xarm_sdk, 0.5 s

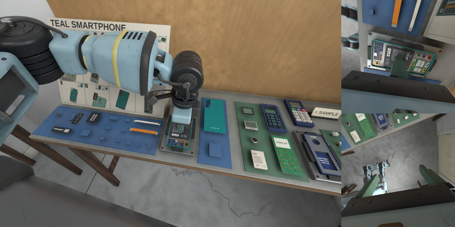R 285 -408 286, 0 0 -100, 0 -100 0, 110. L 482 63 30, 0 1 -100, 99 11 0, 0. Base. Head 16 50. Camera 212 21 418, 62 18 -76, 28 -96 0
right.set_servo_cartesian([284.7, -408.1, 286.4, 180.0, -0.1, 0.0])
right.set_gripper_position(850)
left.set_servo_cartesian([481.6, 63.3, 29.8, 179.9, -0.5, 96.2])
left.set_gripper_position(0)
base.move(0.0, 0.0, 0.0)
head.move(16.0, 50.0)

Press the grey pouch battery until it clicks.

right.set_servo_cartesian([286.2, -408.3, 285.8, 180.0, 0.0, 0.0])
left.set_servo_cartesian([481.6, 63.5, 38.0, 180.2, -0.8, 96.1])
left.set_gripper_position(2)
base.move(0.0, -0.1, 0.0)
